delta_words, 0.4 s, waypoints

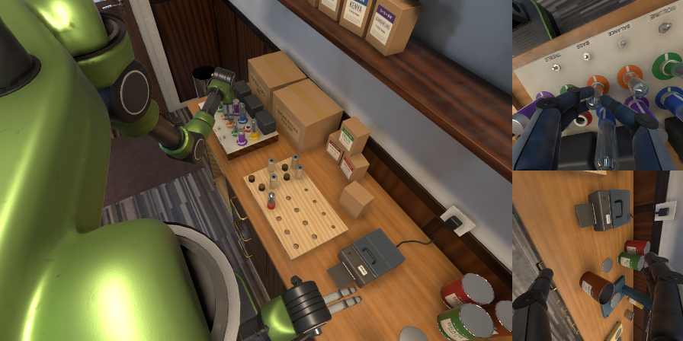R 177 789 135, 64 73 24, 69 -68 26, 126, tips 0 -75 146, 12 74 147, -12 74 147. L -139 880 961, 1 100 -10, -5 10 99, 8, tips 0 11 145, 12 -13 145, -12 -15 146. Base. Camera 996, -2 81 59, 100 2 0

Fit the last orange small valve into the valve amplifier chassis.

R right 0i500500500m500500500 L left 1 down 14 near 2 tipaway 0 close 8t500474486i500523488m500527486 B500500500
